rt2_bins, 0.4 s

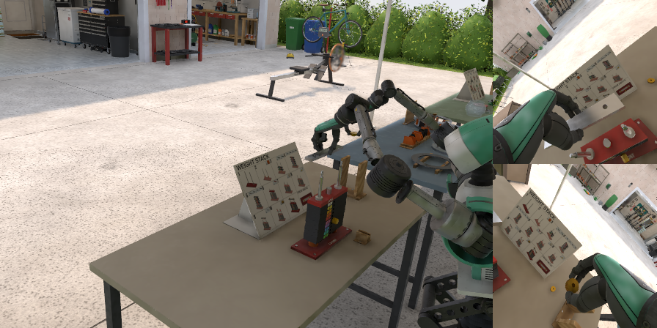R 540 -337 362, 0 -1 -100, 100 0 0, 22, tips 15 28 124, 23 66 125, 6 66 126, -10 43 56, -22 42 51. L 584 -49 365, 0 0 -100, -97 26 0, 25, tips 12 -26 124, 24 -66 126, 7 -68 126, -10 -43 56, -22 -42 51. Base. Camera 230 1488 907, 37 -85 -37, -91 -41 5

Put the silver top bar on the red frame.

0 128 128 128 128 128 128 234 128 128 128 128 128 128 128 128 128 128 128 128 128 128 128 128 126 118 128 128 128 226 129 128 128 128 128 128 128 129 128 128 128 128 128 128 128 128 128 128
